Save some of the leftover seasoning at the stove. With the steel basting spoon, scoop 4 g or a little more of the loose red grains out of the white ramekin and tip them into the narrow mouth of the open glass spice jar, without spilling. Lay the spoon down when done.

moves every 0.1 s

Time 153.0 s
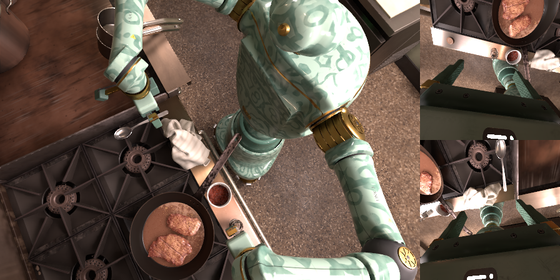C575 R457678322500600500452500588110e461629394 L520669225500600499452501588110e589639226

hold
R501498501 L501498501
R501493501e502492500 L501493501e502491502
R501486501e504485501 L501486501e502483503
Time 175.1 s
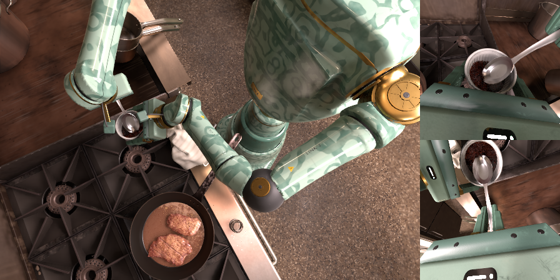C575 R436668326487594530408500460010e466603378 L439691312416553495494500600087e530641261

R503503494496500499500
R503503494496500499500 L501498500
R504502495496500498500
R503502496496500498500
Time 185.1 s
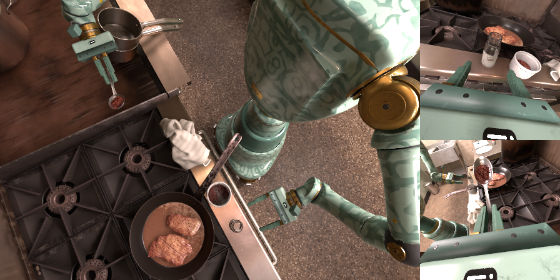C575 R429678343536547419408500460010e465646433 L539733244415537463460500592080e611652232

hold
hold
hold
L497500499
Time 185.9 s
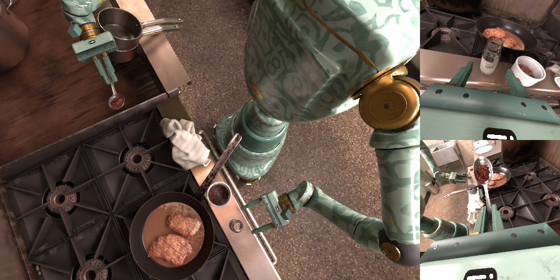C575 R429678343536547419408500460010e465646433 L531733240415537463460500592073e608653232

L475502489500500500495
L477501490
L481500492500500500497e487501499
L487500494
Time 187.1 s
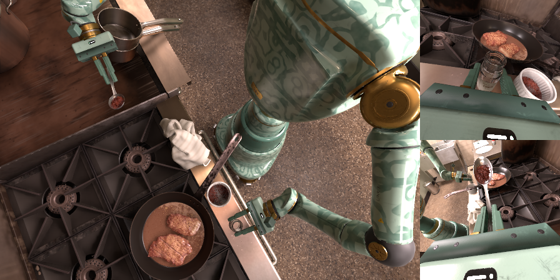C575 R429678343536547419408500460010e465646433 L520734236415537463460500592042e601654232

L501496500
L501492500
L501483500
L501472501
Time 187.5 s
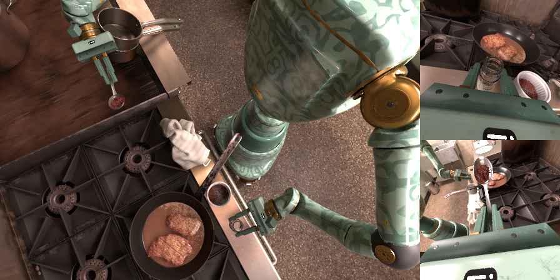C575 R429678343536547419408500460010e465646433 L520731235415537463460500592043e603652231

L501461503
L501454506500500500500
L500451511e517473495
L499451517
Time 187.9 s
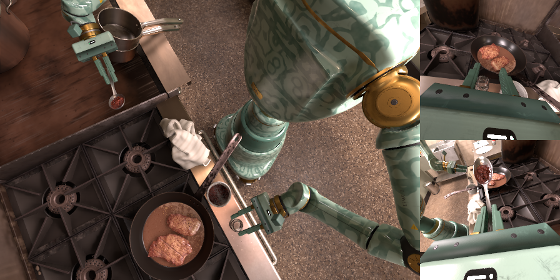C575 R429678343536547419408500460010e465646433 L520709239415538463460500592035e611641229

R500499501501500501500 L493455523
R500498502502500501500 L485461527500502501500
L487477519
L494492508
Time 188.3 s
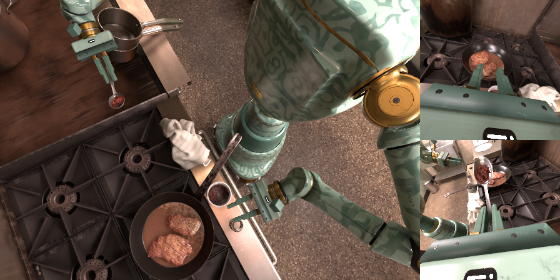C575 R429678343535548420408500460010e465645433 L516696248415538464461500592029e611638228

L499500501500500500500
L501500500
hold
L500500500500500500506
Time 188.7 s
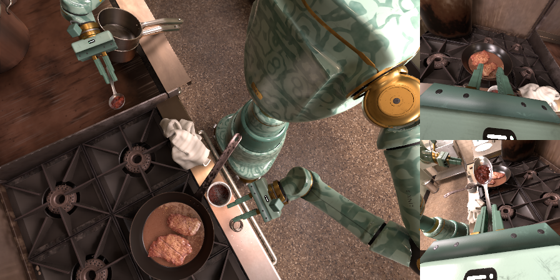C575 R429678343535548420408500460010e465645433 L516696248415538464461500592029e611638228

L502502500
L506505499500500500522
L513512498
L519519496500499500540
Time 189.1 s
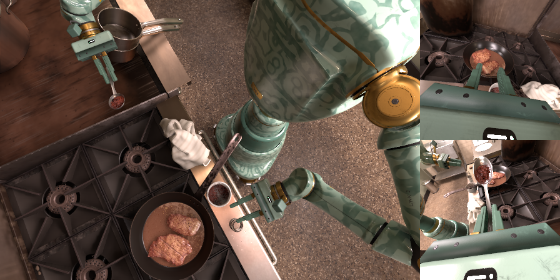C575 R429678343535548420408500460010e465645433 L520700247415538464461500592050e612638228

L525528495
L527536494500499500514
L526542494
L521545494
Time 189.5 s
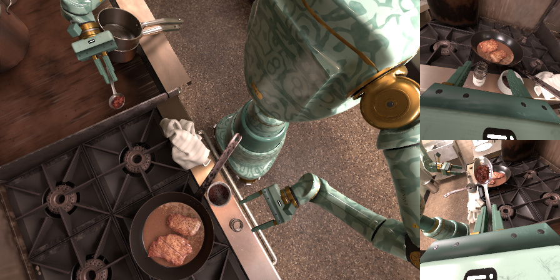C575 R429678343535548420408500460010e465645433 L530716245415538463460500592079e614642230

L515543494e487520503
L509538495
L505529497
L503519499499499500500
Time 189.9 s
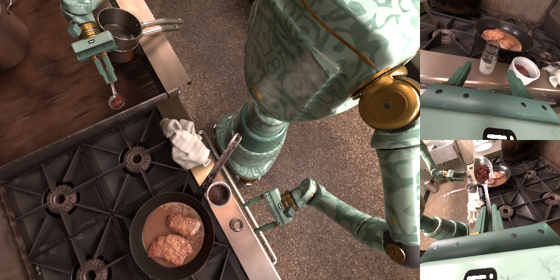C575 R429678343535548420408500460010e465645433 L534731243415537463460500592079e609651232

L502509499
hold
L501500500
hold
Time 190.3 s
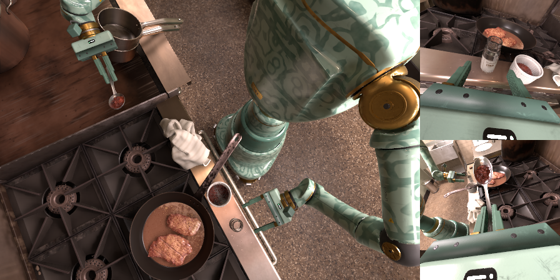C575 R429678343535548420408500460010e465645433 L534733243415537462460500591079e609653232

hold
L497500499
L494501497500500500495
L487502494
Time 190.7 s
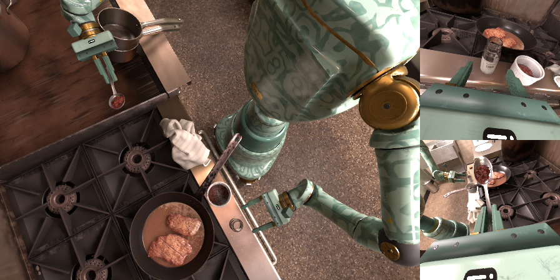C575 R429678343535548420408500460010e465645433 L533733242415537462460500591074e608653232

L480502491500500500495
L477502489
L478502490501500500497e486501498
L483501492e487500498
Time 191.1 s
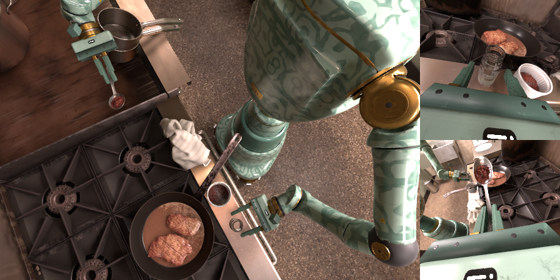C575 R429678343535548420408500460010e465645433 L523734237415537463460500591066e603654232

L488500495
L493500497
hold
hold
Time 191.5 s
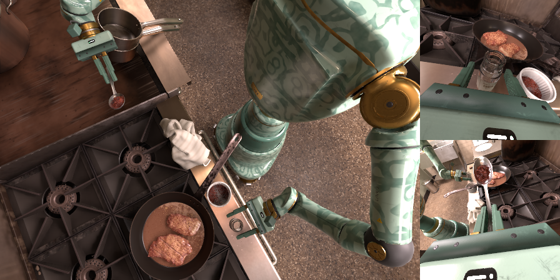C575 R429678343535548420408500460010e465645433 L520734236415537463460500591066e600655232

L500499500500500500464
hold
hold
L501500501
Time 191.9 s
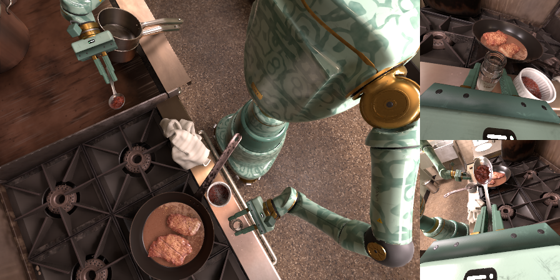C575 R429678343535548420408500460010e465645433 L520734236415537463460500591042e600654232

hold
L501497500
L501492500
L501481500
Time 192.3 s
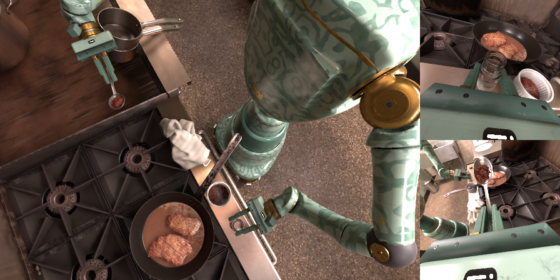C575 R429678343535548420408500460010e465645433 L520732236415538463459500591042e601654231

L501470501
L501460503
L501453506
L500451512e517474496
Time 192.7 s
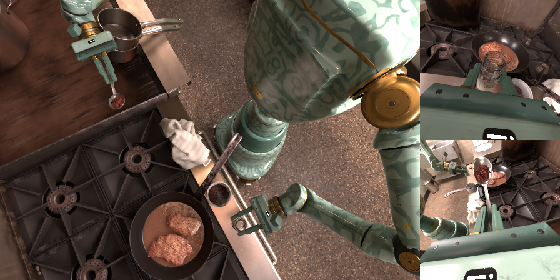C575 R429678343535548420408500460010e465645433 L521714238415538462459500591042e609644229

L498451518
R500499501501500500500 L492456523499501500500
R500498502502500501500 L484462528499502500500
R499496503505500502500e500499501 L473474530500503501500
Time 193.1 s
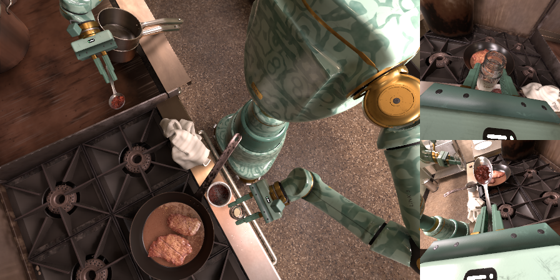C575 R429678344535550421408500460010e465645433 L518698247415538463460501592042e611638228

R498494504508500503500e499496500 L463486529500504501500
R498492504511500505500 L457495528500505500500
R498489505513500506500 L456498527500505500500e452514501
R499487505515500507500 L456499527500505500500
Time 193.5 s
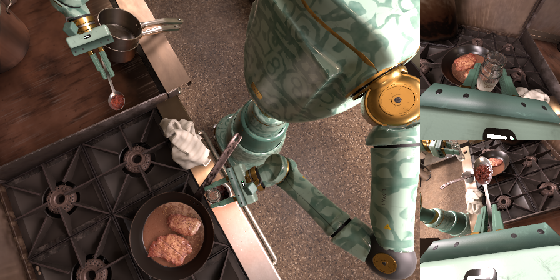C575 R428674346530566432408500460010e464641434 L497695260412537469467500594042e594645228

R499486505516500507500 L456499527500505500500
R500486504516500507500 L456499527500505500500e455510510
R500486502516500507500 L456499527500505500500e455507512
R500486500516499507500 L456499527500505500500e457505515
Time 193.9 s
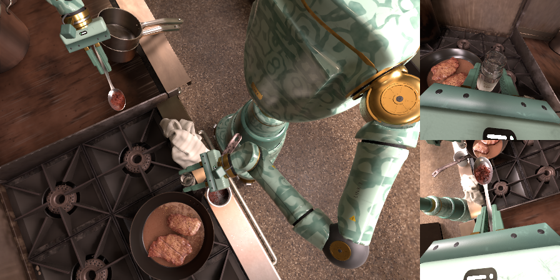C575 R427668347522584450408500460010e461632431 L478695272410537476474501597042e573650232

R501485499517499507500 L456499527500505500500e459504517
R502486498517500508500 L457499527501505500500e460502519
R503487497516500508500 L457500527501505500500e461500520
R503487495516500507500 L458499529500504500500e463500523
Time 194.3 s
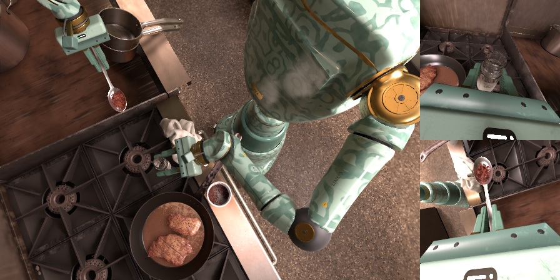C575 R428662346512595473408500460010e459623423 L458695284409537482481500598042e556651240

R503487494516500507500 L460498532500504500500e464501527
R504487493516500507500 L465497536500503500500e466502529
R505489493516500507500 L470497540500502500500e468503532
R505490493514500506500 L476496540e473504532
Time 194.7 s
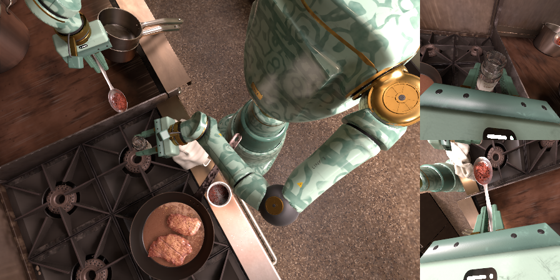C575 R429657343502600496408500460010e458614412 L443693300408537485484501599042e540652253

R504491493511500505500 L482495537500501500500e478503529
R503494495508500504500 L489497528e485503522
R502496496505500503500 L494498518e491502514
R502498498503500501500 L498499510
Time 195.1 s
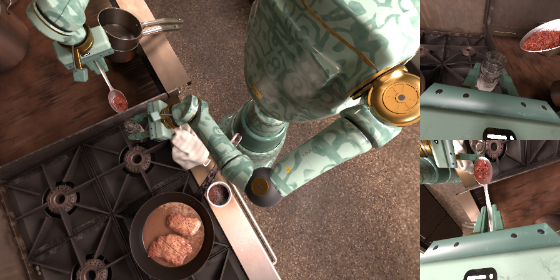C575 R430655341497600507408500460010e458609404 L439692310408538486485501599042e533653263

hold
hold
hold
hold
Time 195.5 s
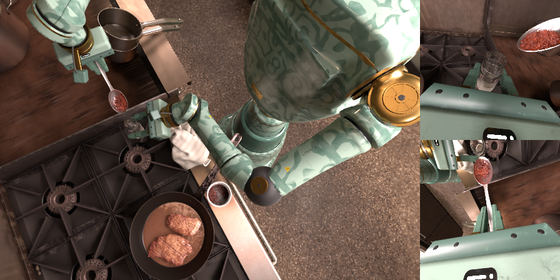C575 R430655341497600508408500460010e459608403 L439692311408538486485500599042e533653264

hold
hold
hold
hold
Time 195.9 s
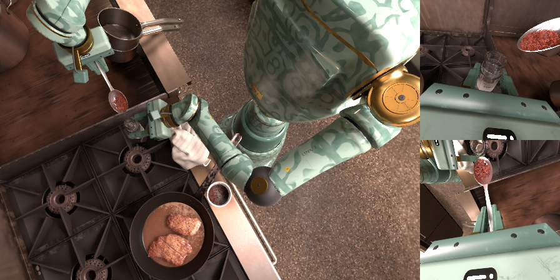C575 R430655341497600508408500460010e459608403 L439692311408538486485500599042e533653264

R504499494503500502500
R507498488505500503500
R508499484506500503500
R508500484507500503500
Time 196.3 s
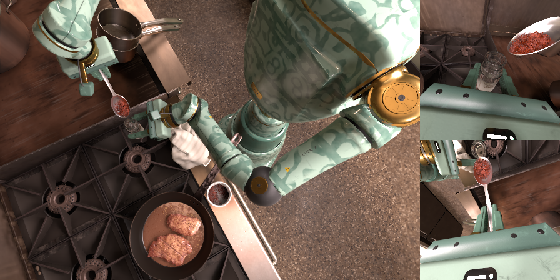C575 R432655337494599514408500460010e460607397 L439692311408538486485500599042e533653264

R507499486506500503500
R505498489505499503500
R504499493504499502500
R504499495504500502500
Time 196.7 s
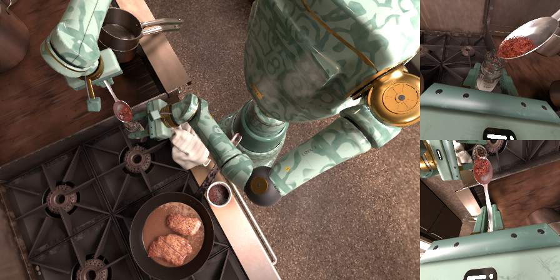C575 R434655332490597522409500459010e462605388 L439692311408538486485500599042e533653264

R503499496503500501500
R502498497503500501500
R502498498502500501500
R502498498502500501500
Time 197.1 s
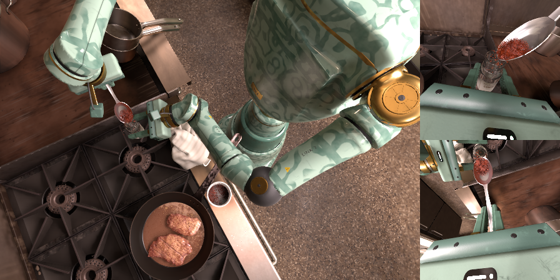C575 R435655330488596527409500460010e463604385 L439692311408538486485500599042e533653264

R501498498502500501500
R501498498502500501500
R502498498502500501500
R502498498502500501500
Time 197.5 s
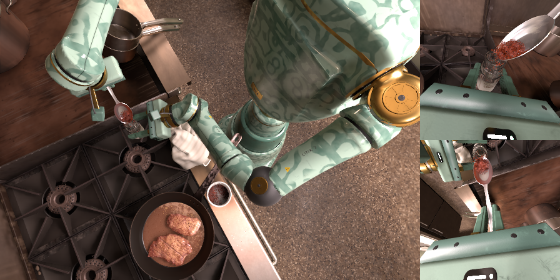C575 R435654329487594530409500460010e464603382 L439692311408538486485500599042e533653264

R502499499502500501500
R502499499502500501500
R501498498502500501500
R501498498502500501500
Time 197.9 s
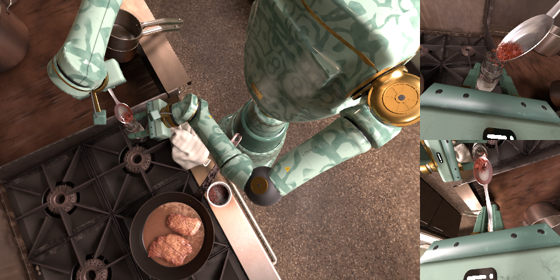C575 R435654328486593533409500460010e465603379 L439692311408538486485500599042e533653264

R502498498502500501500
R502498498502500501500 L501499500
R501498498503500501500
R502498498502500501500
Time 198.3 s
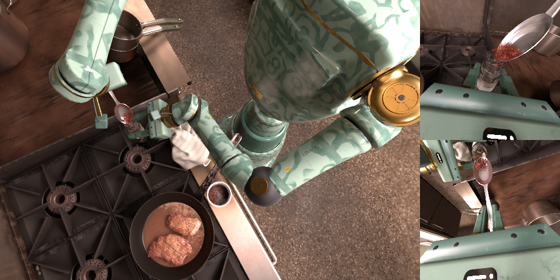C575 R436653327484592537408500460010e467602376 L439692311408538486485500599042e533653264

R502498498502500502500
R501498499502500502500
R501498498503500501500
R502498498503500501500
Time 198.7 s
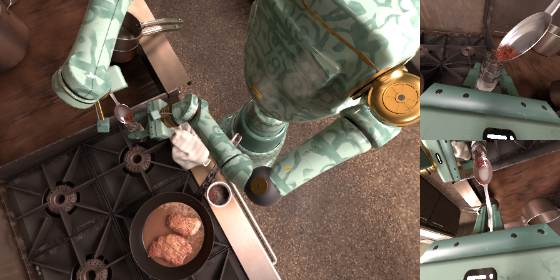C575 R436653327483590539409500460010e468602374 L439692311408538486485501599042e533653264

R503498497502500501500
R502498497502500501500
R502498498503500501500
R502498498503500502500
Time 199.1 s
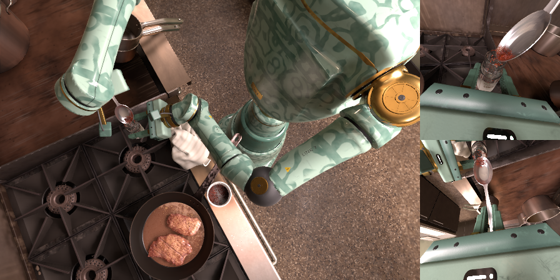C575 R437652325481588543408500460010e470602371 L439692311408538486485500599042e533653264

R502498496503500502500
R502498496504500502500
R503498496504500502500
R503497496504500502500
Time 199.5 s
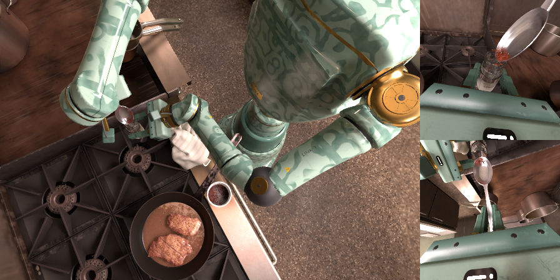C575 R438651324479585547408500460010e473602366 L439692311408538486485500599042e533653264

R503497497504500502500
R503497496504500502500
R503498496505500502500
R503498495505500502500
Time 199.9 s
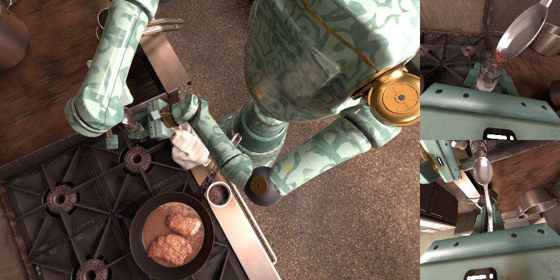C575 R439650322476581554408500460010e477603360 L439692311408538486485500599042e533653264

R503498495505500502500
R502498495506500503500
R502498495506500503500
R503497495505500502500
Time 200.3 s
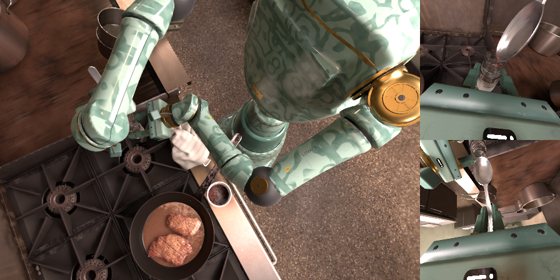C575 R439650319474575560408500460010e483606353 L439692311408538486485500599042e533653264

R503498497
R501499499501499501500
R500499501
hold
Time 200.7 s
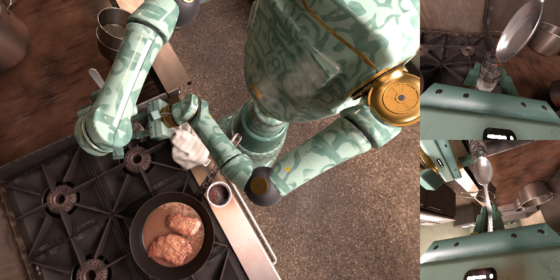C575 R440649319473574561409500459010e485607351 L439692311408538486485500599042e533653264

hold
hold
hold
R500497502499500500500 L502500498
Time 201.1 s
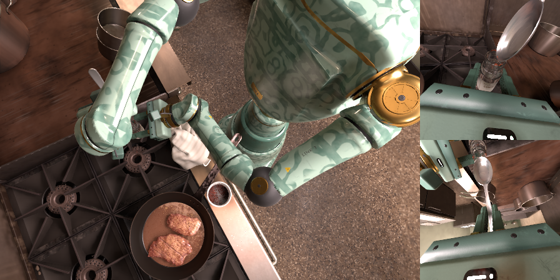C575 R440649319473574561409500459010e485607351 L439692311408538486485500599042e533653264

R499494504498500499500 L503502495
R497489508496500498500 L505503492
R495485512494501497500 L507504488
R492482519492502497500 L509504482
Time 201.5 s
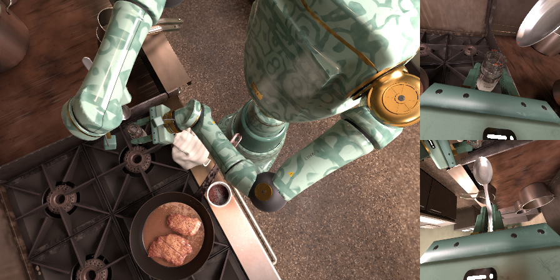C575 R438644323475579556408500460010e480601357 L441694306408538486485500599042e535654261

R491484525489503496500 L512504477e513496481
R491490530486505495500 L513502472e515493478
R491495534485507494500 L514500470e518493476
R492498535484508494500 L516499470e520494477
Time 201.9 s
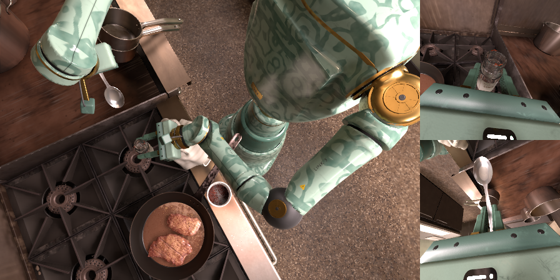C575 R434641334483589542406499466010e469593378 L446695296408538486485501599042e542652252

R493500534484509495500 L518499470500499500500e522495478
R495502532484509495500 L522499472500498501500e523496479
R497506530485509496500 L526499475500497500500
R500512524486511499500 L528498478500497500500
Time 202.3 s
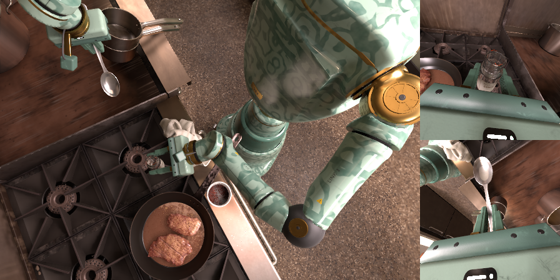C575 R431643349494598519402497481010e462595403 L457695283409538483482500598042e552650242

R504517518487513501500 L529499479500497500500
R508521512489514502500 L530500480500497501500e526498485
R510524507490514503500 L530500481500497501500
R511526504490515504500 L530499480500496500500
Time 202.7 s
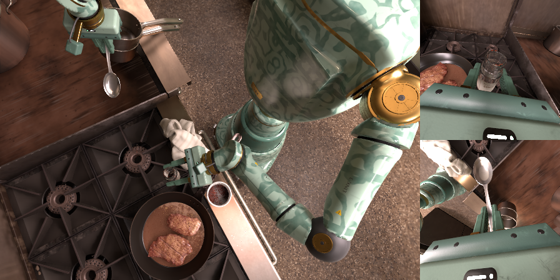C575 R435653353492600504400492503010e461602419 L470695274409537480478500598042e564649235

R510526504490515504500 L530499480500496500500
R510526503490514504500 L530500480500497500500e528495489
R511526501489514504500 L529500480500497500500e528493490
R511527500489515504500 L529499480500497500500e529493491
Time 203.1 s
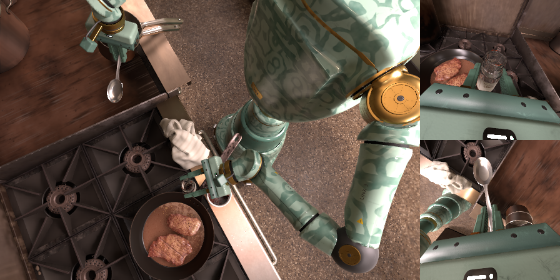C575 R439665354484598491405487527010e461609429 L483695265411538475473500596042e577647230

R510528499490515504500 L530499480500497500500e530493493
R510528497490514504500 L530500480500497500500e531493494
R510527496490514505500 L529500480500497500500e531491495
R509528495490515505500 L529500481500497500500e531491497
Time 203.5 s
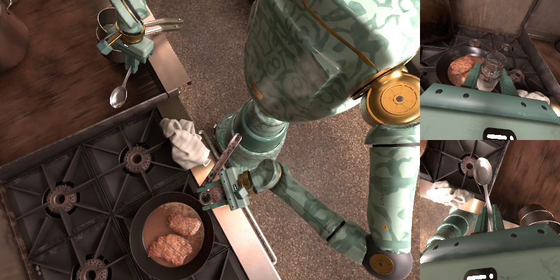C575 R443677353474595481414486549010e462616435 L496695256412538472469500595042e590644227

R508528493490515504500 L530499481499497501500e531490498
R508528492490514504500 L530499480499497501500
R508528491490514504500 L530500480500497500500
R507528489489515505500 L530500480500496500500
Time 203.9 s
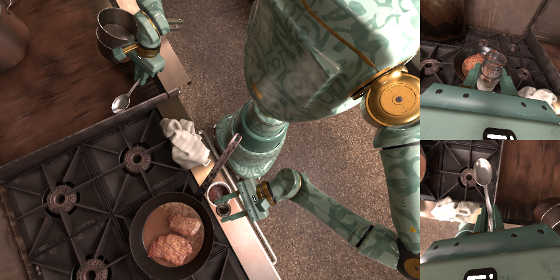C575 R446690349463589475428490569010e461624434 L509695248413537468465500594042e605639227

R506528488490515505500 L529500481500497500500
R505526488490514504500 L527499482500497500500
R503525488491513504500 L524499483500497500500
R501521489492511504500 L519499487
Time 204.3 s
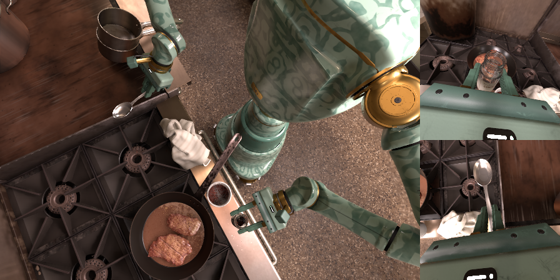C575 R448701344452583471444497583010e461634428 L520695240415537464461500592042e617634229

R501516491494509503500 L515500490500499500500
R501511494496506502500 L510500493500499500500
R500507497497504502500 L507500495500499500500
R500502498
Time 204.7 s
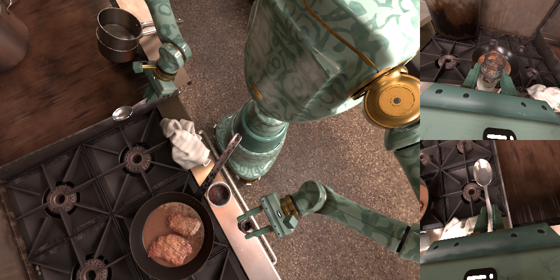C575 R448706341447580471452500588010e461640425 L524695237415538463460500592042e622631230

L501499500
hold
hold
hold
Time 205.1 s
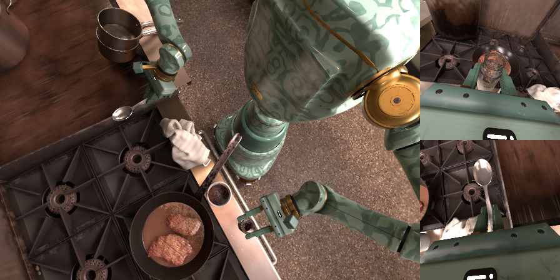C575 R448706341447580471452500587010e461640424 L524695237415538463460500592042e622631230

hold
R500500501
hold
R500500501
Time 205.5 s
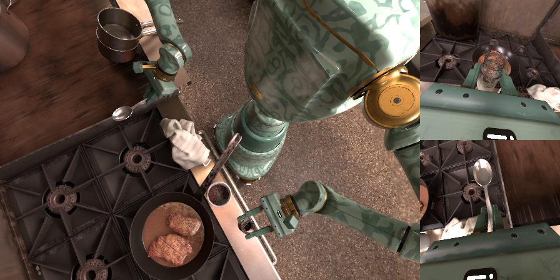C575 R448706341447580471452500587010e461640424 L524695237415538463460500592042e622631230

hold
hold
R499503499 L500505500
R497508499 L500512500
